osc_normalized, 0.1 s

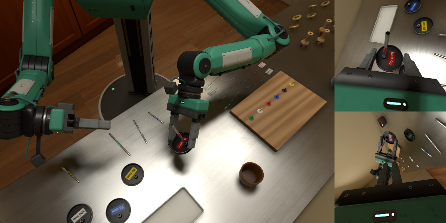R 650 94 190, -21 91 -35, -35 -40 -84, 9. L 632 289 110, 74 -9 -67, -51 -72 -47, 66. Camera 927 276 696, -55 -5 -83, -9 100 0

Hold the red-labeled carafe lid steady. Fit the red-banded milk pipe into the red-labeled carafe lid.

[0.000, 0.000, 0.000, 0.000, 0.000, 0.000, 0.83, 0.018, 0.038, -0.017, -0.089, 0.010, 0.058, -0.02]
